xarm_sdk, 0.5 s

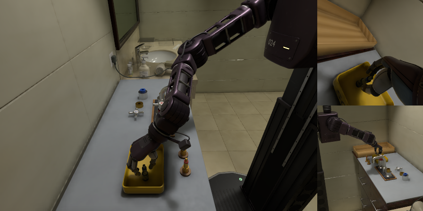R 534 147 887, 3 -2 -100, 96 29 3, 27, tips 12 19 104, 20 58 105, 5 59 106, -8 35 53, -18 33 48. Base. Camera 504 477 1321, -5 -84 -54, -100 8 -3
arm.set_servo_cartesian([534.4, 146.8, 887.5, 178.5, 1.8, 107.1])
arm.set_gripper_position(284)
arm.move_thumb(12.3, 18.7, 104.2)
arm.move_index(20.4, 57.9, 105.5)
arm.move_middle(4.8, 58.5, 105.6)
arm.move_ring(-8.1, 34.8, 52.5)
arm.move_little(-18.3, 33.2, 47.7)
base.move(0.0, 0.0, 0.0)

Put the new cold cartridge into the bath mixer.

arm.set_servo_cartesian([472.6, 108.9, 935.0, 179.7, 0.0, 108.3])
arm.set_gripper_position(274)
arm.move_thumb(12.4, 20.3, 104.3)
arm.move_index(20.4, 58.6, 105.4)
arm.move_middle(5.8, 58.2, 105.7)
arm.move_ring(-8.0, 33.8, 54.9)
arm.move_little(-17.7, 32.7, 49.9)
